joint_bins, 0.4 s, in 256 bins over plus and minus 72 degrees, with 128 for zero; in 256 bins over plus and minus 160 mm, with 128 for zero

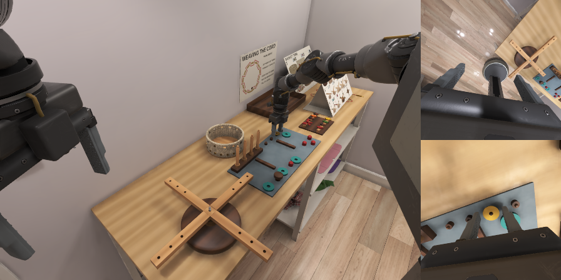R joints 56 63 -119 36 -35 31 -61, 343 -761 833, 0 0 -100, -56 -83 0, 49. L joints 134 14 -131 74 -77 48 139, 587 236 1352, 0 0 -100, 0 -100 0, 110. Torso joints 893. Camera 367 357 1552, 25 -78 -58, -96 -28 -5

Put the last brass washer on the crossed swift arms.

128 128 128 128 128 128 128 57 128 128 128 128 128 128 128 255 128
